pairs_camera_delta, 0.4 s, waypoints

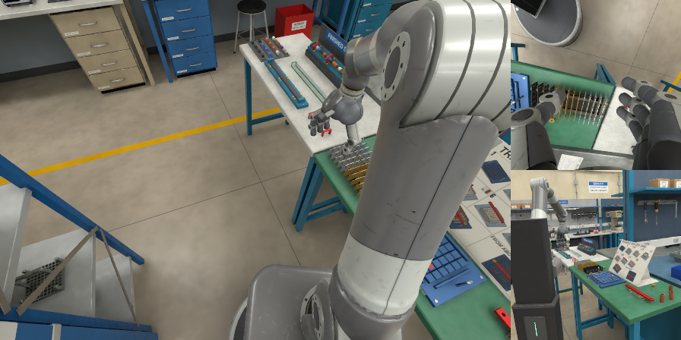R 252 -108 784, -2 56 83, -54 -70 47, 95, tips 0 -66 176, 30 53 178, 0 53 178, -30 53 178. Base. Camera 816, 0 -58 -81

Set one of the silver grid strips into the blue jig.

position x=+18 y=-7 z=+24 rotation rx=+0.8 ry=+13.5 rz=+19.7 grip=-33 thumb thumb_x=+0 thumb_y=+17 thumb_z=+0 index index_x=+0 index_y=-19 index_z=+0 middle middle_x=+0 middle_y=-19 middle_z=+0 ring ring_x=+0 ring_y=-19 ring_z=+0 | base forward=+0 left=+0 turn_left=+0.0
